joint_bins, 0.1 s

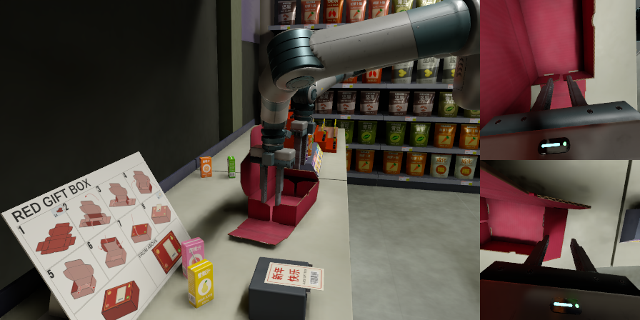R joints 77 30 -102 100 -107 74 -104, 581 -134 126, 4 0 -100, -5 -100 0, 55. L joints 80 26 -114 91 78 -62 -22, 599 132 79, 2 0 -100, -100 4 -2, 35. Torso joints 882. Base. Camera 258 1132 499, 39 -88 -27, -91 -40 -1

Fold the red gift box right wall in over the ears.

124 126 124 135 106 127 142 111 128 128 128 128 128 128 128 80 128 128 128 128
